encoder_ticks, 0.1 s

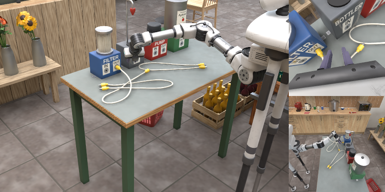R joints 21 108 -102 80 -108 85 95, 916 102 99, 50 -37 -79, -58 -81 1, 32. Torso joints 585. Camera -202 1397 894, 53 -67 -52, -78 -63 2
2289,3279,889,2953,819,3013,3129,32,585

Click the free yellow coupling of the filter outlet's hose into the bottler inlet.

2271,3276,874,2917,843,3105,3252,32,585
